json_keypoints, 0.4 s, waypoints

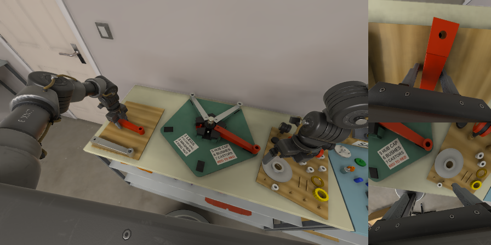R 400 -311 204, 0 0 -100, 26 -97 0, 110. L 591 467 21, 0 0 -100, 96 -30 0, 51. Base. Head 9 52. Camera 124 12 712, 61 10 -79, 16 -99 0
{"right": {"points": [399.5, -311.2, 324.5, 383.3, -248.2, 204.5, 416.8, -373.8, 204.5]}, "left": {"points": [590.8, 467.3, 141.4, 624.6, 456.8, 21.5, 557.1, 477.7, 21.4]}, "base": [0.0, 0.0, 0.000], "head": [0.161, 0.907]}

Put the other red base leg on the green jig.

{"right": {"points": [399.8, -311.3, 324.3, 383.5, -248.2, 204.4, 417.0, -373.8, 204.2]}, "left": {"points": [591.1, 467.3, 141.5, 611.1, 461.1, 21.5, 571.2, 473.5, 21.5]}}
